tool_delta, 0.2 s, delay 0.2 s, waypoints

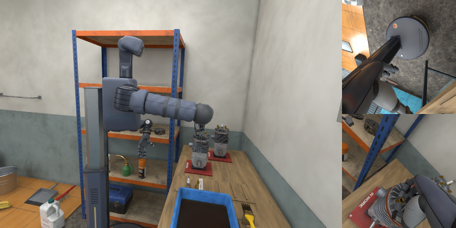R 197 347 1108, 0 100 0, 0 0 100, 2, tips 18 34 106, 19 58 108, 6 43 65, -10 40 58, -21 40 52. L -134 483 1114, 42 40 -81, 60 -80 -9, 96, tips 15 12 123, 21 -106 124, 4 -106 125, -13 -107 122, -28 -104 102. Base. Camera 602, 1 18 98, 100 -5 0

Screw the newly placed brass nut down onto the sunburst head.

R501499500501501568498t500501499i500497498m500501500r500502501l500501501 L500501499500500501500 B500500501
